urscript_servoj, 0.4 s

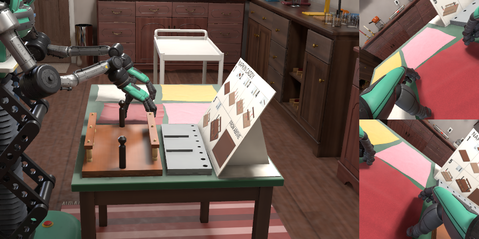R joints 28 7 -56 83 -3 -73 62, 453 39 788, -4 4 -100, 100 -7 -4, 84, tips 15 -3 124, 21 95 125, 4 96 125, -12 95 121, -28 94 107. L joints 6 26 -13 97 22 -60 13, 466 240 788, -4 -5 -100, -100 7 4, 81, tips 15 3 124, 21 -91 125, 4 -94 125, -13 -96 121, -28 -95 107. Torso joints 324. Base. Camera 385 -1682 1406, 12 93 -34, 99 -12 3
servoj([0.4943, 0.1217, -0.9702, 1.4492, -0.0597, -1.2732, 1.0750]) # right
rq_move(32) # right
set_thumb([0.015, -0.003, 0.124]) # right
set_index([0.021, 0.095, 0.125]) # right
set_middle([0.004, 0.096, 0.125]) # right
set_ring([-0.012, 0.095, 0.121]) # right
set_little([-0.028, 0.094, 0.107]) # right
servoj([0.1060, 0.4468, -0.2256, 1.6848, 0.3761, -1.0462, 0.2211]) # left
rq_move(41) # left
set_thumb([0.015, 0.003, 0.124]) # left
set_index([0.021, -0.091, 0.125]) # left
set_middle([0.004, -0.094, 0.125]) # left
set_ring([-0.013, -0.096, 0.121]) # left
set_little([-0.028, -0.095, 0.107]) # left
set_torso([0.324])
set_base([0.000, 0.000, 0.0000])

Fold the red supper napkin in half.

servoj([0.4793, 0.1272, -0.9795, 1.4727, -0.0800, -1.2831, 1.0878]) # right
rq_move(115) # right
set_thumb([0.015, 0.013, 0.125]) # right
set_index([0.021, 0.080, 0.125]) # right
set_middle([0.004, 0.081, 0.125]) # right
set_ring([-0.012, 0.081, 0.121]) # right
set_little([-0.027, 0.083, 0.109]) # right
servoj([0.0786, 0.4570, -0.2197, 1.7089, 0.3762, -1.0286, 0.2171]) # left
rq_move(111) # left
set_thumb([0.015, -0.013, 0.124]) # left
set_index([0.021, -0.080, 0.125]) # left
set_middle([0.004, -0.082, 0.125]) # left
set_ring([-0.013, -0.080, 0.121]) # left
set_little([-0.028, -0.083, 0.109]) # left
